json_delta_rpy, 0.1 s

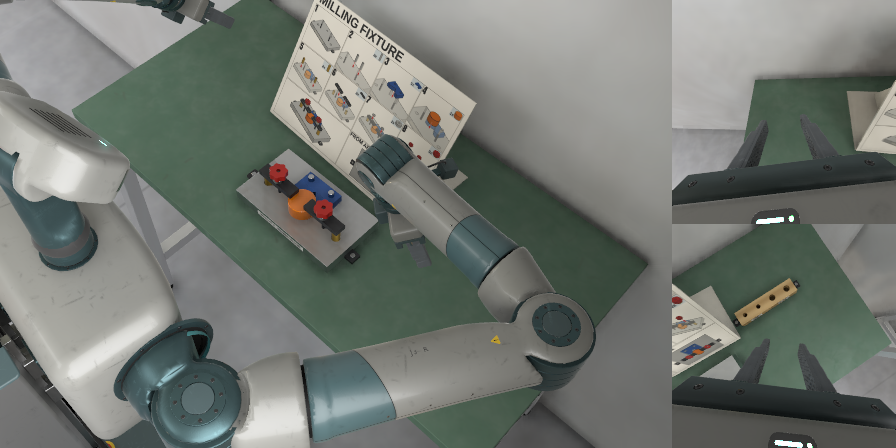R 557 -128 1010, 27 -16 -95, -56 -83 -2, 53. L 605 583 1003, 62 18 -77, 28 -96 0, 60. Camera 3 -549 2124, 35 41 -84, 78 -63 2

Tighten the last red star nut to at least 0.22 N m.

{"right": {"position": {"x": 5.8, "y": -21.8, "z": -1.3}, "rotation": {"roll": -1.0, "pitch": -1.7, "yaw": 2.5}}}
